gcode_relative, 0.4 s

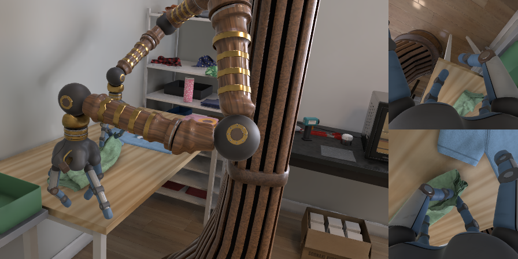R 515 -257 860, 1 0 -100, -99 17 -1, 1, tips 0 -12 174, 116 0 177, 0 8 172, -116 0 177. L 408 401 920, 0 0 -100, 59 81 -1, 40, tips 0 30 179, 145 0 158, 0 -30 179, -146 0 157. Base. Camera 54 1207 1427, 6 -95 -32, -99 -9 9

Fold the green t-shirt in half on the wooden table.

T1 G91 G1 X-2.0 Y-12.9 Z23.5 A0.0 B0.0 C0.0 S0.0
T2 G91 G1 X0.0 Y0.0 Z0.0 A0.0 B0.0 C0.0 S39.5
